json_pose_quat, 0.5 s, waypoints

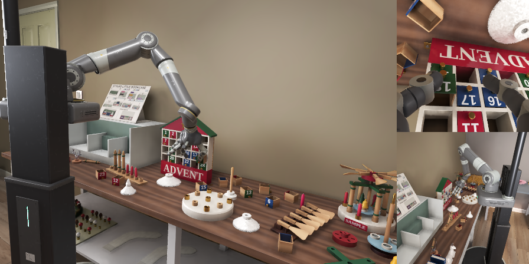R 387 -479 172, 47 4 -88, 6 100 8, 54, tips 0 -39 176, 30 123 159, 0 38 178, -30 125 157. Base. Camera -847 -867 517, 95 28 -16, 29 -96 5
{"arm": {"position": [0.387, -0.479, 0.172], "rotation": [0.241, 0.036, 0.969, 0.031], "gripper": 0.054, "thumb": [0.000, -0.039, 0.176], "index": [0.030, 0.123, 0.159], "middle": [0.000, 0.038, 0.178], "ring": [-0.030, 0.125, 0.157]}, "base": [0.000, 0.000, 0.000]}

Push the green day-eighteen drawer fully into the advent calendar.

{"arm": {"position": [0.427, -0.485, 0.174], "rotation": [0.244, 0.036, 0.969, 0.033], "gripper": 0.055, "thumb": [0.000, -0.040, 0.176], "index": [0.030, 0.124, 0.157]}, "base": [0.000, 0.000, -0.001]}
